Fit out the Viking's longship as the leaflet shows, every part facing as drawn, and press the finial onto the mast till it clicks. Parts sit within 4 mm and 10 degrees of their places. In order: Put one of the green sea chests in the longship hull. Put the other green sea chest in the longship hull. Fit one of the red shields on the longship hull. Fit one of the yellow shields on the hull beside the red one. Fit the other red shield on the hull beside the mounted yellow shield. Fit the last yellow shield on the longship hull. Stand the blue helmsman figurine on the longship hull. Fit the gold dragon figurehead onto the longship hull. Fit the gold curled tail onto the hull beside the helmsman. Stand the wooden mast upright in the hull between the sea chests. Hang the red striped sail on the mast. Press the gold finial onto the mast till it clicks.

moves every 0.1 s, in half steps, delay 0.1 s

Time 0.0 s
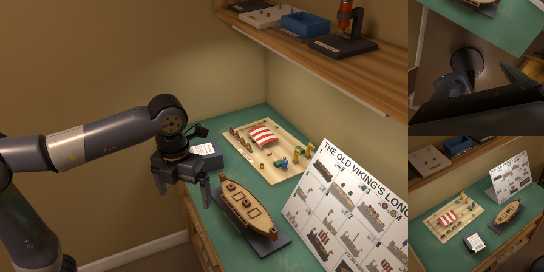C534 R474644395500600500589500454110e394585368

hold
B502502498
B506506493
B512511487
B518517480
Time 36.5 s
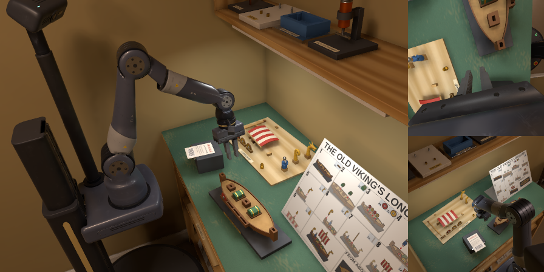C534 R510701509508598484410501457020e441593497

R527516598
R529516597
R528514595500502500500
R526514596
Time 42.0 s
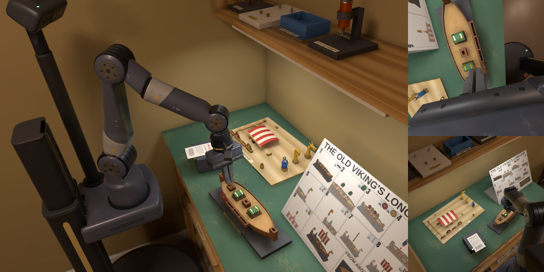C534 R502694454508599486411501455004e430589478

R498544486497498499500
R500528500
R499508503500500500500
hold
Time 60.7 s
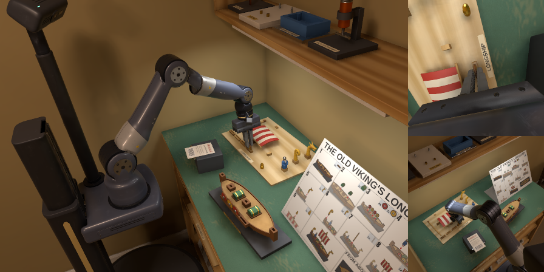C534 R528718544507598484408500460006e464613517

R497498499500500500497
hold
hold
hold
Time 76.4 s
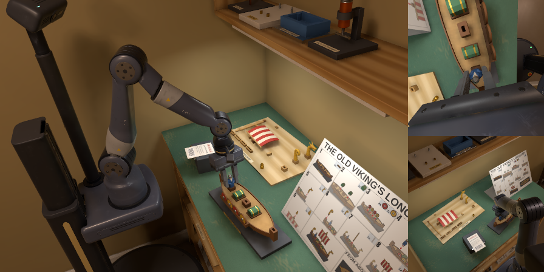C534 R505706472508598484411500454038e438591483

hold
hold
hold
R497480499
R497462499
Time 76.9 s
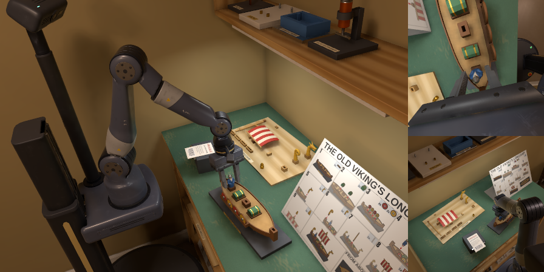C534 R505704472508598484411500454043e437590483

R499452498
R505452502500500500491
R522460514498498501500
R545470529497494499500
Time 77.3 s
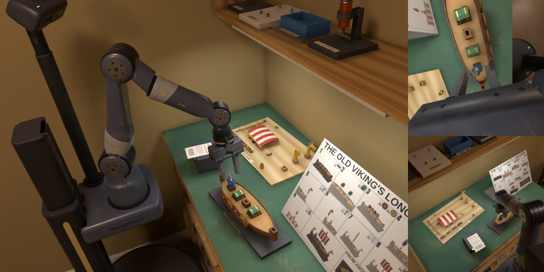C534 R507694473508598484411500454034e432589484

R566488541496490495497
R580498550495488494500
R584504555496486495500
R587504556495486494500
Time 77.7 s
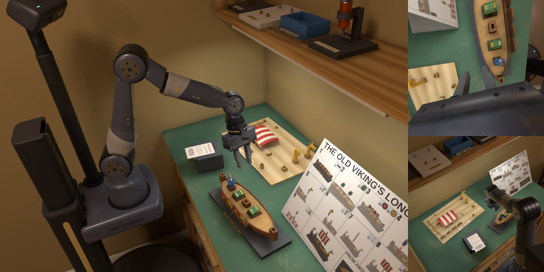C534 R520692482512598482415501447031e439591487

R586504554495488494500
R586502554495488494500
R589504555497486493500
R586504554497486493500
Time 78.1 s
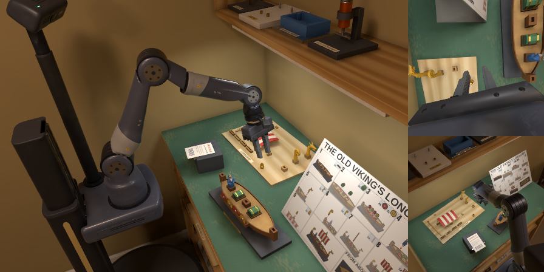C534 R542694496519596479421502438031e456600494

R586502554495486494500
R586502554495486494500
R586502554495488494500
R586504554495488494500
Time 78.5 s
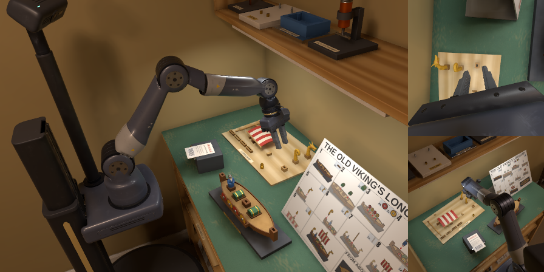C534 R560694509524594477428502431031e469612501

R586506554494486492500
R583510553494484492500
R573526547497488493500
R558544537497492495500
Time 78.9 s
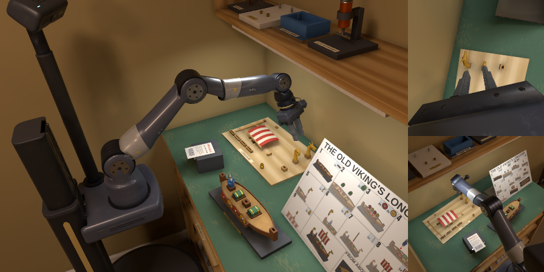C534 R578698521531592476435502424031e481629508

R534550519
R510542506
R499522498
hold
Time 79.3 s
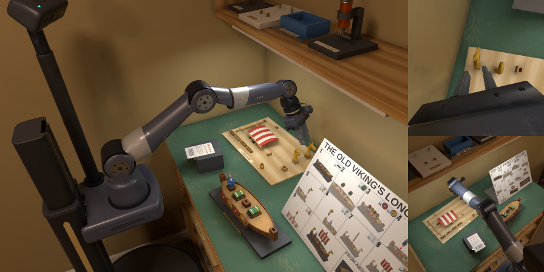C534 R582706524532592476436502423031e485637510

hold
hold
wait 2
R496498497
hold
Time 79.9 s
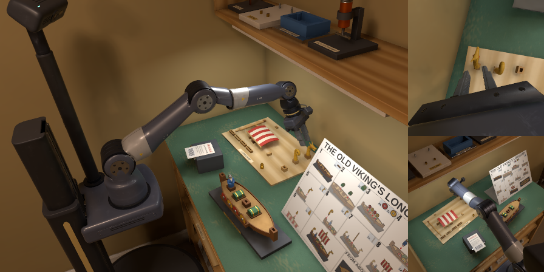C534 R582707524532592476437502423031e485637510

hold
hold
R503512496
R507528492502502499500
R512540488
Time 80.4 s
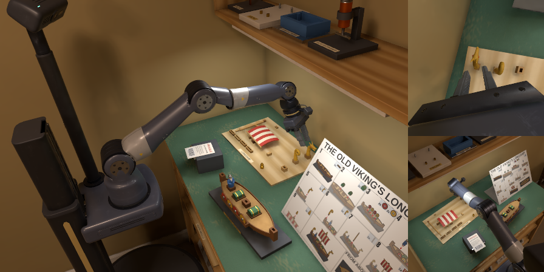C534 R583709523532592476436503423031e486639510

R512538488
R511532490
R507520492
R502510495
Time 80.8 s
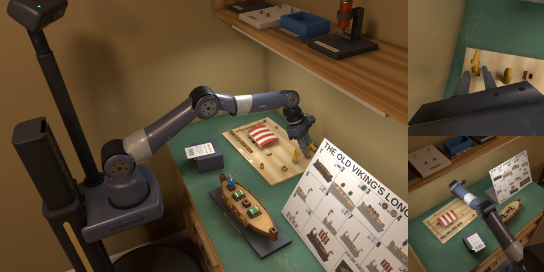C534 R586717521532592477436503423031e488644510

R499502498
hold
R497498499500500500470
hold
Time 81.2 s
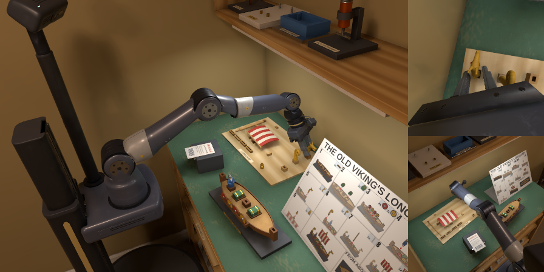C534 R586718521533592477436503423030e488644509

hold
hold
hold
hold
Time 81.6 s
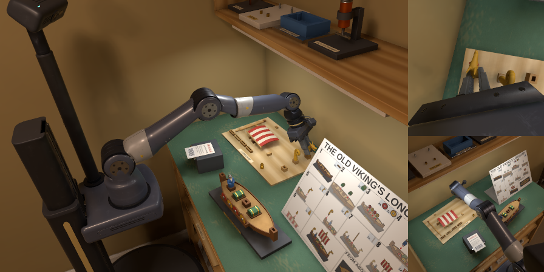C534 R586717521533592477436503423014e488644509

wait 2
R500482500
R497464499
R493448499
R486434498
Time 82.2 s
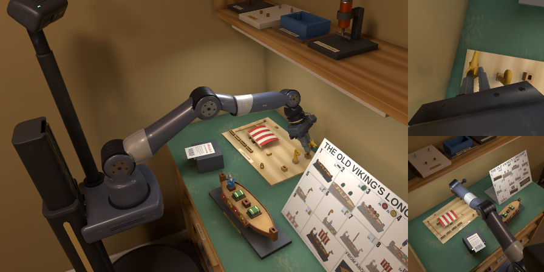C534 R586713521533592477436503423014e488643509

R471426485
R457424465
R445438440500498500500
R438462426497498499500
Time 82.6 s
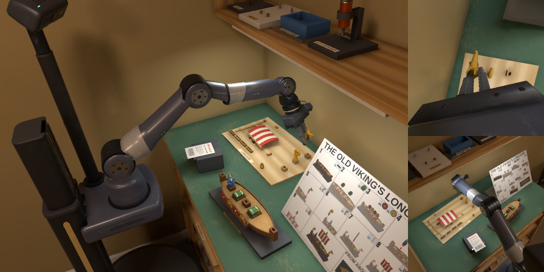C534 R577696514533591477437504423014e479624504

R435478416
R437484415497498499500
R438488412497498499500
R435488411497498499500
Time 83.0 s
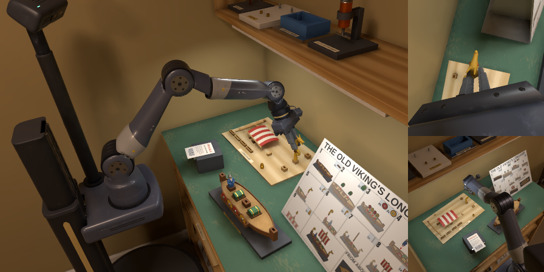C534 R564693495535590476438503422014e467609495

R437488410497498499500
R442488411497498499500
R443490410497498499500
R445490409497500499500
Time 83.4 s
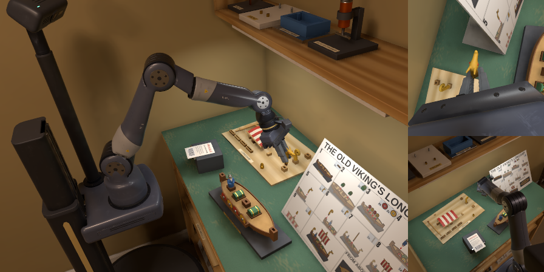C534 R552691476536590475439502421014e455599487

R449488407496500497500
R451488406496498497500
R454488404497498499500
R458488403497498499500
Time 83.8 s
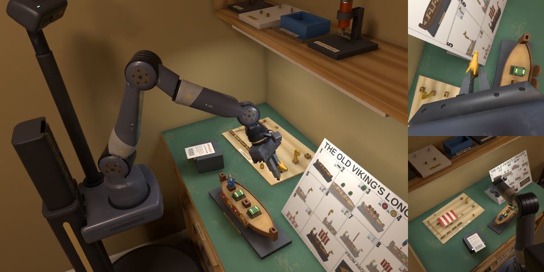C534 R542688455538589474440502420014e447595479

R459488400497498499500
R460488399496498497500
R463492400496498497500
R467498403496498497500
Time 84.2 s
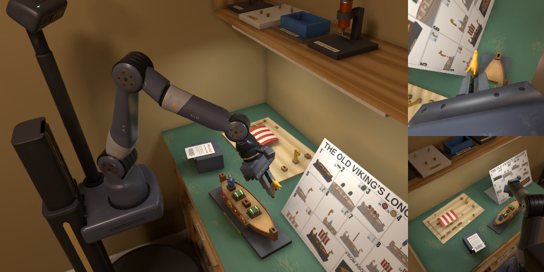C534 R534686433540587473442501419014e441593472

R476518414
R490538427497500499500
R502546457
R506542486
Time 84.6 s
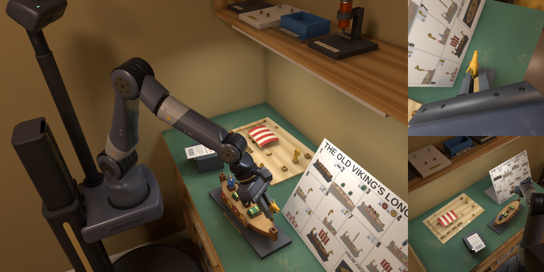C534 R532693417541587472442501418014e444596465

R504526500
hold
hold
hold
hold
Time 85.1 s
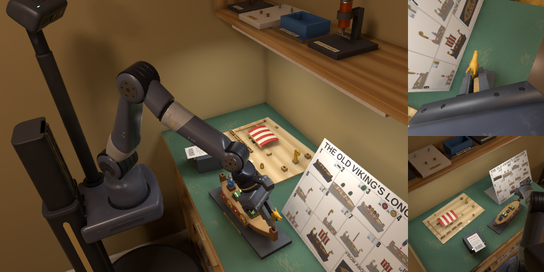C534 R532697417541587472442501418014e446597464

hold
R501500502
hold
hold
R498498501
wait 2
R501504502499502503500
R501508502497504504500
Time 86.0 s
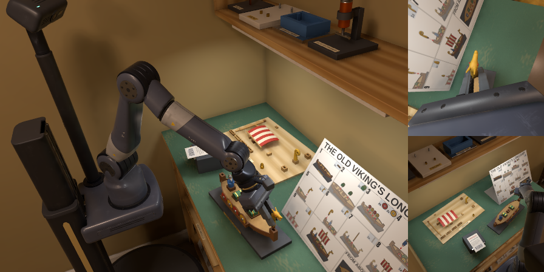C534 R533697418541587471442500418014e447597465

R501510502497502504500
R498510501
R498508501
R498506501
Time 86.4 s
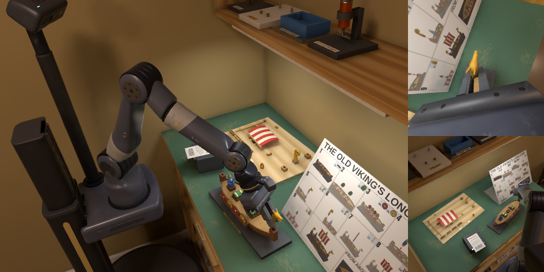C534 R533699418539587470441498419014e448598465

R498504501
hold
hold
R498508501
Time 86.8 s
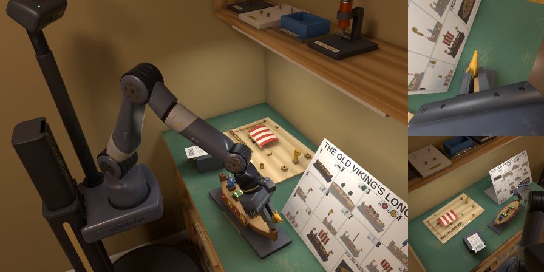C534 R533700418539587470441498419014e449598464

R498516501
R498514501
R498504501500500500517
hold
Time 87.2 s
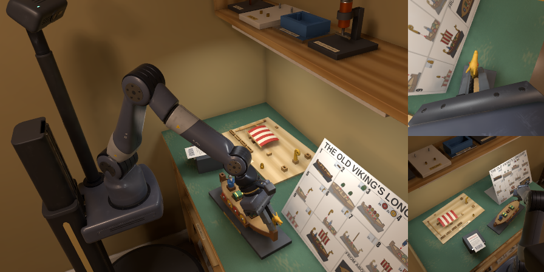C534 R533702418539587469441498419014e450599464

hold
hold
hold
hold
R492482506
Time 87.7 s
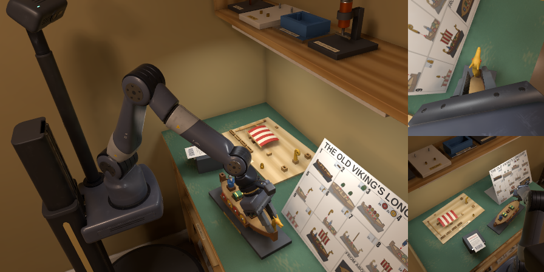C534 R533702418539587469441498419031e450599464

R484466512
R481454516
R485454516501498502497
R498464523499490503500
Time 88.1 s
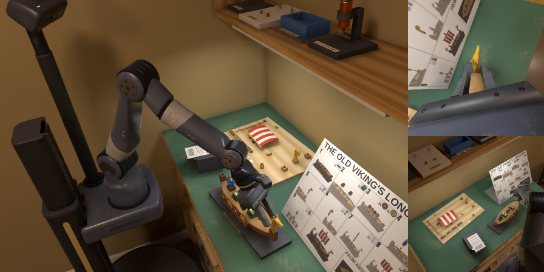C534 R530695420539587470441498419029e443595467

R511478532497480504500
R519492540496472506500
R521500543495466509500
R523504547495464509500
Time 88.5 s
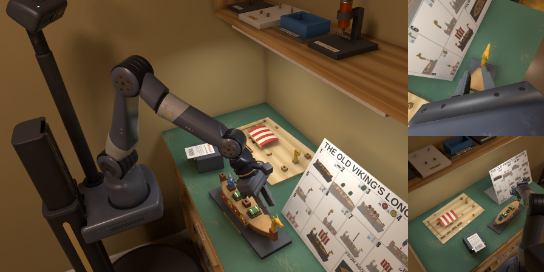C534 R532691428540588474456494411028e443594470

R523502547495464507500
R521502548495464507500
R521504548495464507500
R523504547495466507500
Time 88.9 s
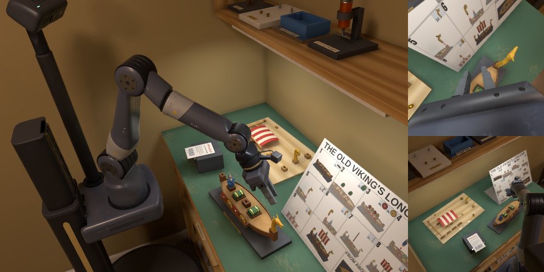C534 R537692438541589481482488402028e445595472

R523504547495464507500
R521504548495464509500
R520502546495466509500
R523502547495464507500
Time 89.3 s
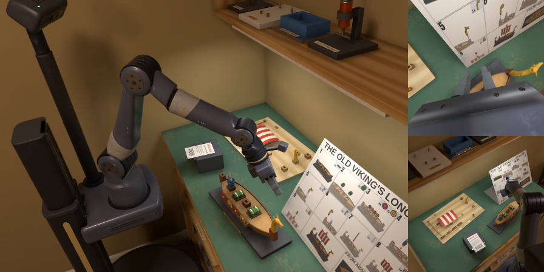C534 R542693449539591488509483402028e449596474

R521504548495464507500
R521504548495464507500
R520504546495466507500
R520504546495466509500
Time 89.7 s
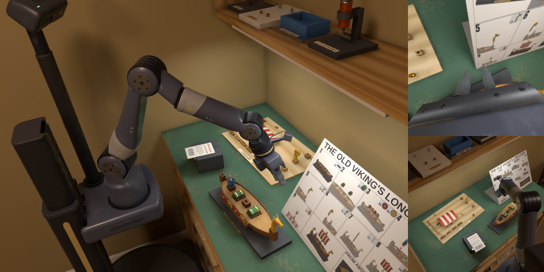C534 R546694459537593494536480409028e453598476

R521502548495464507500
R520504546495464507500
R520502546497466508500
R520502546497466508500
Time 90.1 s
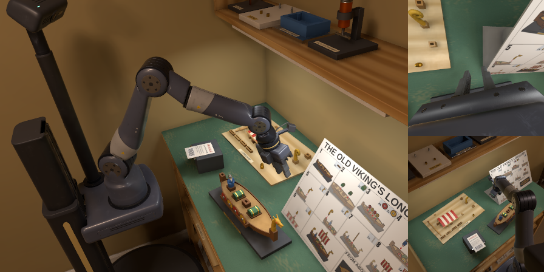C534 R551695469532595499560479423028e458601479

R520504546495464507500
R519504544495464507500
R520502546495464507500
R520502546495464507500
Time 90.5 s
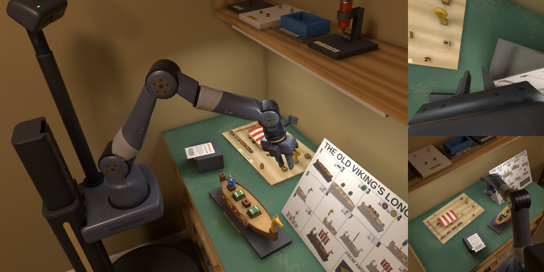C534 R555696478526596503578481440028e462604481

R517502545495466507500
R519504544495464509500
R519504544495464509500
R519504544495464507500
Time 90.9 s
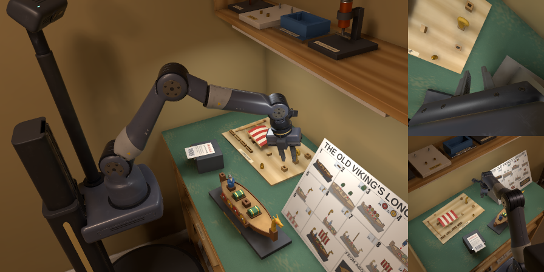C534 R559697489519598505592484464028e468610485

R518502547495464507500
R519502544495466507500
R519502544495466507500
R519502544495464507500
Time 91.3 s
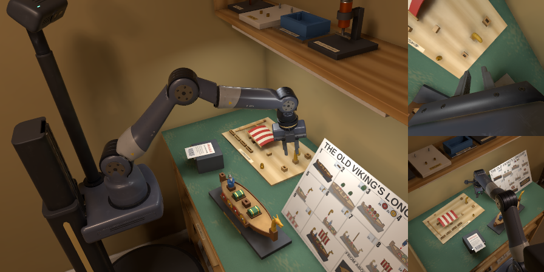C534 R564698500511599504599489494028e477618491

R519504544495464507500
R518504542497466508500
R517502541495466509500
R517502536495466507500
